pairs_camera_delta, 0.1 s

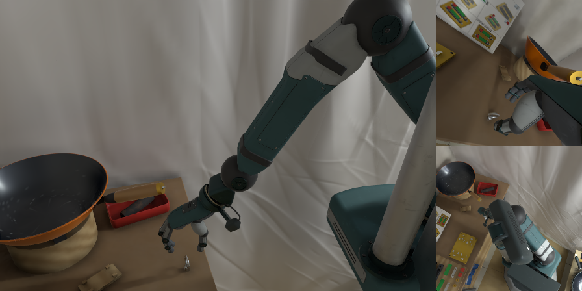R -76 235 777, -2 85 52, -100 -5 3, 52, tips 15 13 125, 24 80 126, 6 81 126. Base. Camera 1468, 1 -85 -52

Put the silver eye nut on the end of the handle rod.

position x=+0 y=+14 z=+8 rotation rx=+0.0 ry=+0.6 rz=-0.8 grip=+1 thumb thumb_x=+0 thumb_y=+0 thumb_z=+0 index index_x=+0 index_y=+0 index_z=+0 | base forward=+0 left=+0 turn_left=+0.0
